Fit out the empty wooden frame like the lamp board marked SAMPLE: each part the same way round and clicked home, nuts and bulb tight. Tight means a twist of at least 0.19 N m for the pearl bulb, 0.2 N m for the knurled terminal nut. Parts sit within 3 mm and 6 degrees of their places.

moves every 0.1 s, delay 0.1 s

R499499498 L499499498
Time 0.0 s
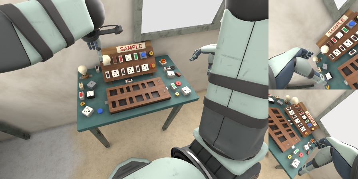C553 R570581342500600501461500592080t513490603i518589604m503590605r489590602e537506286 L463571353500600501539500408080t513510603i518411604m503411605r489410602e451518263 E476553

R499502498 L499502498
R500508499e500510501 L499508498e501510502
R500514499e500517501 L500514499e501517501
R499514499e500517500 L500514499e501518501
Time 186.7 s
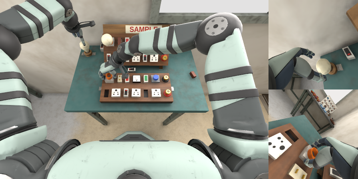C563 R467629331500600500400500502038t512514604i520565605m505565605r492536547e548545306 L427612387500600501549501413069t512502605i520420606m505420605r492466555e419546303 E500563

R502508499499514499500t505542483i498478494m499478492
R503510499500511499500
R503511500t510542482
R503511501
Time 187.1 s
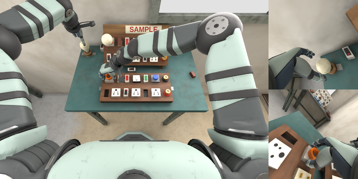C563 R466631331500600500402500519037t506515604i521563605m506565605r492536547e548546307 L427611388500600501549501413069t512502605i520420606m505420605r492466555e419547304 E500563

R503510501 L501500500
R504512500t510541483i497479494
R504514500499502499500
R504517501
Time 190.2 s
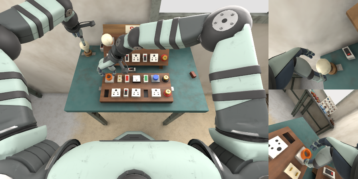C563 R467622332501600501400501500034t512516604i520562605m506563605r492534555e549541305 L427612387500600501549501413069t512502605i520420606m505420605r492466555e419546303 E500563

Rt502518495i499490498m499491497r500500499
R501500499t500499500i500498500m500498500r500500501
Rt500501501i500497500m500497501
Rt500504500i500497500m500498500r499500500
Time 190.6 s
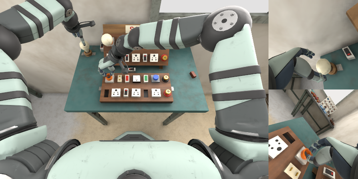C563 R467622332501600501400501500012t513529602i519553605m505555604r492534555e549541305 L427612387500600501549501413069t512502605i520420606m505420605r492466555e419546303 E500563

R501500498t503525490i498487496m499488495r500500498
R501501498t500499500i500501500m500499500r500500499
R501502499i501504501r500500501
R501504499
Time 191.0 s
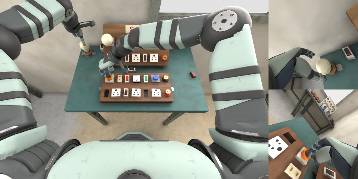C563 R467623332501600501400501500002t514535601i519549604m505550603r492534554e549542305 L427612387500600501549501413069t512502605i520420606m505420605r492466555e419546303 E500563

R501505499t499494502r500500501
R502505499499500500500m500501501
R503506499
R503508499m500502502
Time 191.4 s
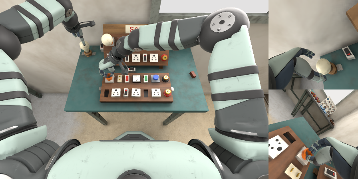C563 R467624332500600500400500500014t513525604i520552605m505552604r492534556e548543306 L427611387500600501549501413069t512502605i520420606m505420605r492466555e419546303 E500563

R504510499i500502501m500503502
R504512499
R504514499499501498500m500504503
R505515499
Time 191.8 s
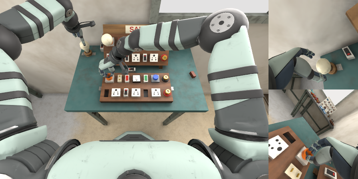C563 R466624332500600501400500500014t512526604i520553605m505552604r492534556e548543306 L427611388500600501549501413069t512502605i520420606m505420605r492466555e419547304 E500563

R505516499i500502501
R505516499t501498501m501504503
hold
Rt501497501i501502500
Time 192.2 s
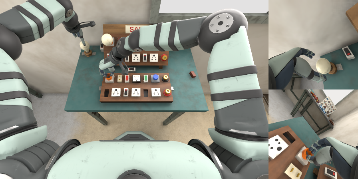C563 R467624333500600501400500500014t512527604i520554606m505553605r492534556e548543307 L427612388500600501549501413069t512502605i520420606m505420605r492466555e419547304 E500563

Rt501496501
hold
R506516498498500498500t500495502
R506516499497500499500
R506516499496500500500m500504503
R506513498496500501500i500501501
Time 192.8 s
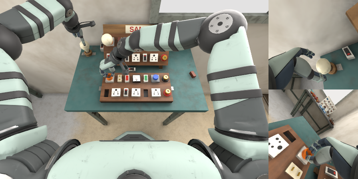C563 R467625333499600500400499500016t512524605i520554605m505552605r492534556e549544307 L427612388500600501549501413069t512502605i520420606m505420605r492466555e419547304 E500563

Rt501498500m500506503
hold
hold
R502505499t501496500i500503500m500508503 L500506501t500498500i500502500m500503500
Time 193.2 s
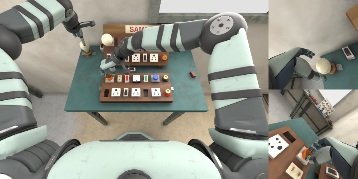C563 R467625333496600497400496500017t513524605i520554605m505553605r492534556e550545307 L427611388500600501549501413069t512502605i520420606m505420605r492466555e419547304 E500563

R501498499t501492499i500508500m500513502 L499512501t500497500i500504500m500505500
R500492499t500490499i500512500m500517502 L499517500t500497500
R500488499t499491499m500520500 L500519499t500497500i500503500m500505500
R500490498t499491500i500509500m500509499 L501515498500500499500t500497500i500503500m500505500
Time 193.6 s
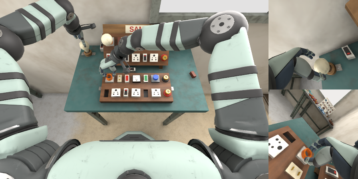C563 R467623332498600496400498500032t513517605i520561606m505564607r492534556e550544306 L426616388500600501549501413063t513499605i520423606m505424605r492466555e419549303 E500563

Rt500493500i500507499m500503498 L501509497t500497500i500503500m500505500
Rt500495500i500505500m500499499 L501505498500500500500t500497500i500504500m500505500
Lt500497500m500505500
Lt500497500i500504500m500505500
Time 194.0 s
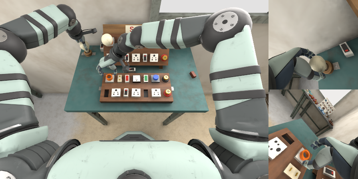C563 R467621332498600496400498500051t513508604i520571605m505572605r492534556e550542305 L426621388501600500549500413054t513495605i520427606m505430605r492466555e419551304 E500563

Lt500500499i500504500m500502500
Lt500502500i500504500m500499500
Li500504500
Li500504500
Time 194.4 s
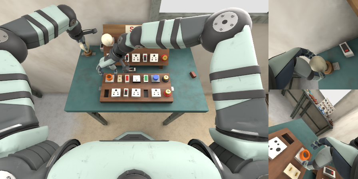C563 R467621332498600496400498500052t513507604i520572606m505572605r492534556e550542305 L426621388501600500549500413052t513496604i520431606m505431606r492466555e419551304 E500563

Li500502500
Lt500493500i500502499m500504499
Lt501486500i499505499m500507499r500500498
Lt501482499i499507499m500508498
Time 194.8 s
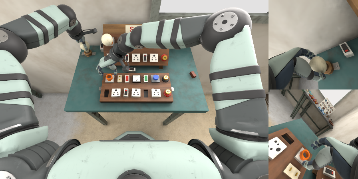C563 R467621332498600496400498500052t513507604i520572606m505572605r492534556e550542305 L426621388501600500549500413052t512497605i520433606m505431605r492466555e419551304 E500563

Li499508499r500500497
Lt501483499i499510499m500508499
Lr500500498
Lr500500498
Lm500507498r500500498
hold
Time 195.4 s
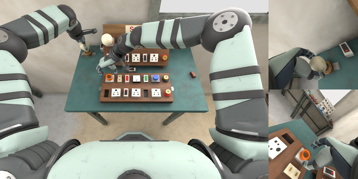C563 R467621332498600496400498500052t513507604i520572606m505572605r492534556e550542305 L426621388501600500549500413048t513495605i520434605m505434605r492466550e419551304 E500563

R501498499t500499500i500501500 L501497499r500500498
R501489499 L501489499
R503480499 L501479498
R512482499500503500500 L501475498r500499498e502493499
R524490500500507500500 L502478497500499500500
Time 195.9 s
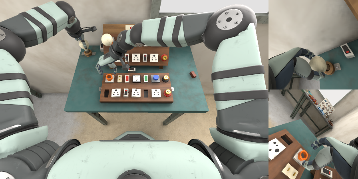C563 R468616332498600496400498501053t513506604i520572606m505572605r492534556e552539304 L426616387501600500549500413048t513495605i520434605m505434605r492466549e419548303 E500563

R540497503500512500500 L506483492500496500500
R553501505500516500500e547496492 L512487486500493501500
R561504504501519500500e552499489 L519489476500488501500t500483499r500499500
R563505504501519499500e550499485 L525489467500483500500e516484500
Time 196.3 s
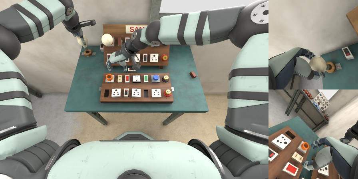C563 R483615334498600497401498517053t513506604i520572606m505572605r492534556e565536301 L429610385501600500553500415048t513495605i520434605m505434605r492465547e420545302 E500563

R562505504500519499500 L528489462500480500500e525477499
R561506504500519499500 L529491460500478500500e533475499
R561507504500519499500 L530493461500478500500e537476498
R561508505500519499500 L530493461500478500500e539478496
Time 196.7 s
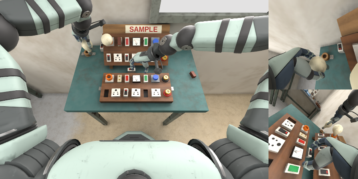C563 R512618336498600499412499547053t513506604i520572606m505572605r492534556e590537291 L441606368501600501577500436048t512495605i520434605m505434605r492464547e431533301 E500563

R560508505500518499500 L530494460499477499500e541480494
R561509504500519499500 L529495460499477499500e543481491
R560508504501519499500 L528496460500478500500e542483489
R560509504500519498500 L528497461500478500500e539487489
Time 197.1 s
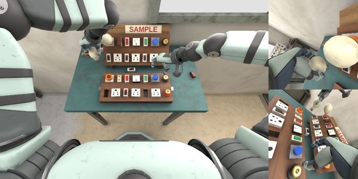C563 R535621338498600499426499568053t513506604i520572606m505572605r492534556e602540282 L452604353501600501592499461048t512495605i520434605m505434605r492464547e444526298 E500563

R560509505500519498500 L526498463500480500500e536491489
R559510506500518499500 L523500468500482500500e530494489
R558511505500518499500 L517503476499486499500e523497492
R556511504500518499500 L511505484499491499500e517498494
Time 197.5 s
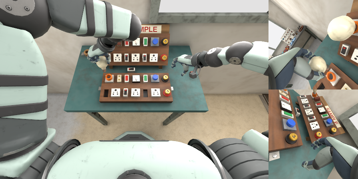C563 R564626341499600500451500587053t513506604i520572606m505572605r492534556e615548267 L464603337501600501600500492048t512495605i520434605m505434605r492464547e460521292 E500563

R547510503500515498500 L504506491500496500500e511500497
R537510503500512499500 L500506496500498500500e506501499
R522509502500508499500
R509508500
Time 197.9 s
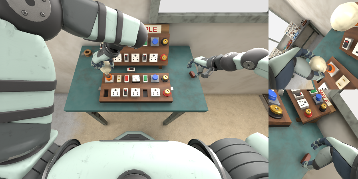C563 R582630343500600500468500595053t513506604i520572606m505572605r492534556e618552263 L466606334501600501600499498048t512495605i520434605m505434605r492464547e462521291 E500563

R502504499
hold
hold
hold
hold
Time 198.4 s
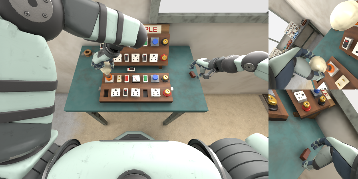C563 R585632343501600500471500596053t513506604i520572606m505572605r492534556e619553262 L467606334501600501600499498048t512495605i520434605m505434605r492464547e463521291 E500563

R497499499 L498500499
R496499499 L497501500
hold
hold
L499499498
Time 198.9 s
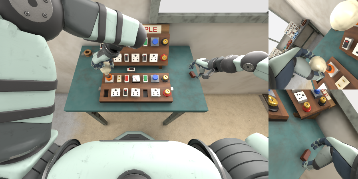C563 R584632343501600500471500596053t513506604i520572606m505572605r492534556e619553263 L466606334501600501600499498048t512495605i520434605m505434605r492464547e463521291 E500563

hold
L499499499501500498500
L498501499502501494500e489493496
L498502498502501492500
